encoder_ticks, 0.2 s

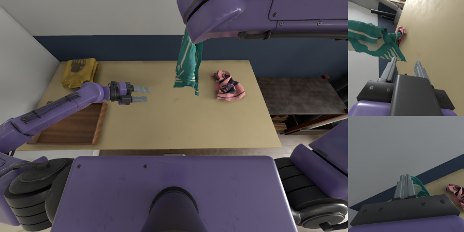R joints 145 32 73 119 -93 -94 -41, 523 -62 1343, 97 -5 -22, -11 -96 -26, 2. L joints 42 80 121 126 -42 -36 -135, 439 139 1003, 27 -86 -44, -28 36 -89, 50. Torso joints 787. Base. Head 0 66. Camera 109 0 1480, 41 0 -91, 0 -100 0
3694,2410,2883,3407,991,973,1582,2,2521,2963,3422,3478,1574,1634,507,50,787,0,0,2048,2047,2797

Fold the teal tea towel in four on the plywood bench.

3694,2410,2883,3408,991,973,1582,0,2580,2906,3398,3420,1602,1511,677,50,787,0,0,2048,2047,2797
